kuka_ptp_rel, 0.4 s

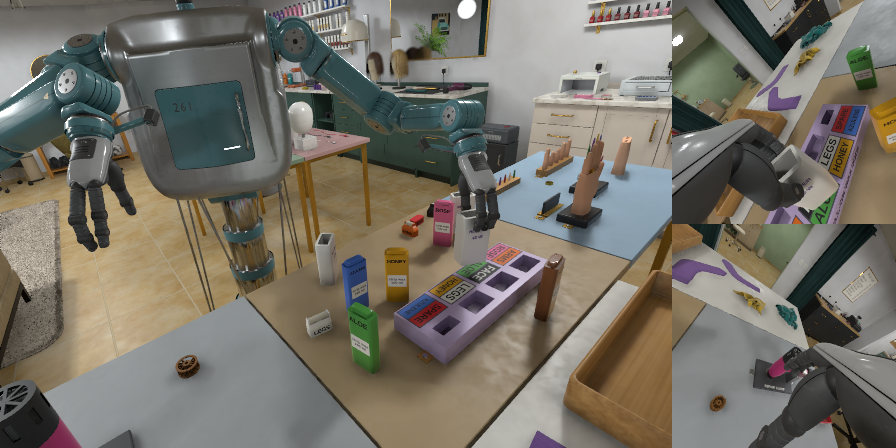R joints 62 30 -66 117 33 -97 70, 462 -97 1100, 0 0 -100, 100 0 0, 96, tips 15 -12 123, 21 106 124, 4 106 125. L joints -6 45 24 90 55 -63 -15, 397 552 970, 0 -1 -100, -100 -6 0, 33, tips 15 -23 124, 21 -71 125, 4 -71 126. Torso joints 450. Base. Camera 1006 220 1316, -89 7 -45, 12 99 -10

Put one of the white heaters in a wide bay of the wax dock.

L: PTP_REL {A1 10.50, A2 -0.92, A3 -4.98, A4 -7.18, A5 -13.62, A6 -0.22, A7 15.42}
L: GRIP(17.7)
